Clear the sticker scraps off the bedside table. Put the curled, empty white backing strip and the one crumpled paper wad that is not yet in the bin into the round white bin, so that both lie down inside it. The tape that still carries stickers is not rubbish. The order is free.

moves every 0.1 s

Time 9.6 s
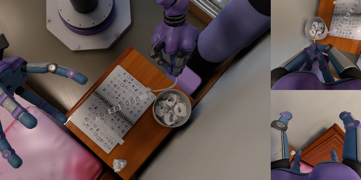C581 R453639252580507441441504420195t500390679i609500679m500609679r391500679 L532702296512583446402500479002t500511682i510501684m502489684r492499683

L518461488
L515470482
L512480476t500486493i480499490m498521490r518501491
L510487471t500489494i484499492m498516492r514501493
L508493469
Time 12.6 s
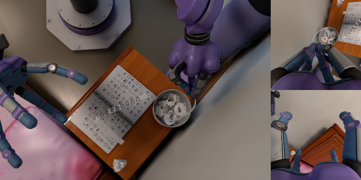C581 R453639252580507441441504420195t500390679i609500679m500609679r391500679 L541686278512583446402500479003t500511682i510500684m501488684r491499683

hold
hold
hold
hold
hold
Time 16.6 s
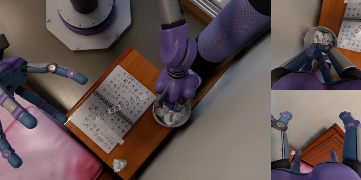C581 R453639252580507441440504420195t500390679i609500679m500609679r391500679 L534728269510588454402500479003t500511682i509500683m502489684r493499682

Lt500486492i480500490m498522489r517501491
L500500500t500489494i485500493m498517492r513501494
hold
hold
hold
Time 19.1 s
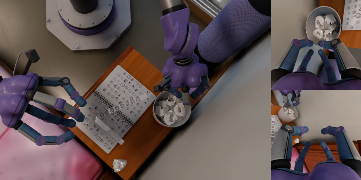C581 R461660253585539466476471407063t500454679i536500679m500536679r463500679 L543723279522587456403522497032t500525679i526500679m500474679r474500679

Rt500512500i487500500m500487500r513500500
Rt500512500i494500500m500494500r506500500
Rt500512500i494500499m500494499r506500499
Rt500512500
Rt500507497i485500494m500485494r515500494
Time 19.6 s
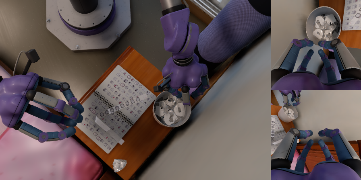C581 R461660253585539466476471407032t500473679i525500678m500525678r475500678 L543723279522587456403522497032t500525679i526500679m500474679r474500679

Rt500504500i499500500m500499500r502500500
R500502500500499501500t500507497i490500496m500490496r510500496 L500503500
R501503500500498502500t500500502i506500503m500506503r495500503 L500508500
R502505500499497504500r495500502 L500515500
R503508500498496506500t500497502 L500520500
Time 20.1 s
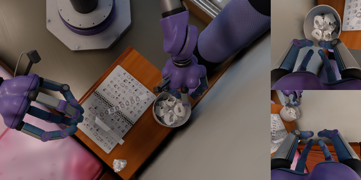C581 R461661253585541468479470407027t500476679i522500678m500522678r478500678 L543727279522587456403522497032t500525679i526500679m500474679r474500679

R504511500498495508500 L500520499500499500500t500494500i494500500m500505500r505500500
R505513500498494509500 L500517499
R505514500497493509500 L500511500t500494500i494500500m500505500r506500500
R505513500497493509500 L500505500t500494500i494500500m500505500r506500500
R505513500498493510500 Lt500494500i494500500m500505500r506500500
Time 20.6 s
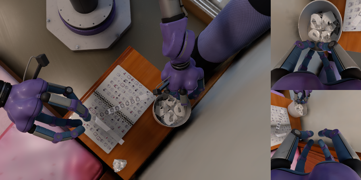C581 R464669253581554475497462407030t500475679i525500679m500525679r476500679 L543734279522587456403522496016t500517679i518500680m500481679r481500679

R505514500498493510500 Lt500494500i493500500m500505500r506500500
R505513500497493509500 Lt500494499i493500499m500506499r502500499
R504513501498493509500 Lt500494500i493500499m500506500
R504513500498493510500 Li498500499m500505500
R504513500498493510500 Lt500493496i488500494m501509495r513501494
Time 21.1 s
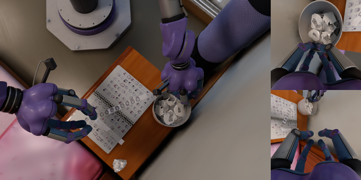C581 R466677254573566483515459410030t500475679i525500679m500525679r476500679 L543734279522587456403522496005t500511680i513500680m499486680r483499679

R505512500498493509500 Lt500482486i471500480m501526481r530501481
R504511501498493508500 Lt500472478i458500465m501539467r542501468
R503509500498495507500 Lt500470476i456500461m501540465r543501464
R502506500499497505500 Lr540502466
R501503500499498503500 Li457499463r540503467
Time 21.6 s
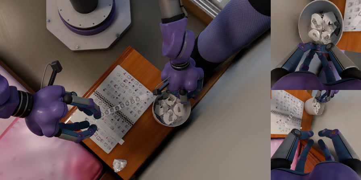C581 R468682254566574487528459413030t500475679i525500679m500525679r476500679 L543734279522587457403523496000t500509678i511500679m499489677r488498677

Lt500471478
hold
hold
R501502500500499501500 L500497500500502500500
R502503501500498502500 L500493501500504500500
R503506501499497505500 L499488502500506499500
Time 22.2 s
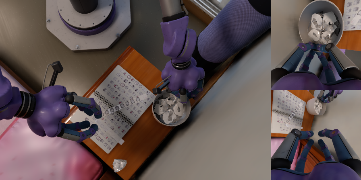C581 R468683254565575488532459414030t500475679i525500679m500525679r476500679 L543732279521587456403523499000t500509678i510501678m499490677r489497677

R503509500498495507500 L497483502500509499500m502538467r540502466
R504511500498494508500 L493477500499513499500
R504512501498493509500 L490474498499517498500
R504512502498492510500 L483476493500519498500
R504511501498492510500 L477480487500519498500
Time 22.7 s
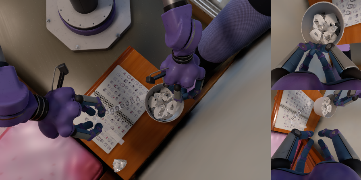C581 R469689255553584493548462421030t500475679i525500679m500525679r476500679 L537720277511587451407527526000t500509678i510502679m501489677r490497676

R504512502498493510500 L472487482500520498500
R504512502497493510500 L471491481499520498500
R503512502498492510500 L471493480499520498500
R504511502498492510500 L471493480500519498500
R503511502498493510500 L472493480500519498500
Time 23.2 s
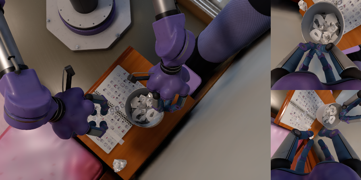C581 R471696256539592495565469430030t500475679i525500679m500525679r476500679 L522716267498586449423531556000t500509678i510502679m501489677r490497676

R504511502498493510500 L472493481500520498500
R503511502498492510500 L472493482500519499500
R503511503498492509500 L474493482500518499500
R503510504498493509500 L478494485500515499500
R502508503498494508500 L483495488500512499500t500471477i457498462m499538467
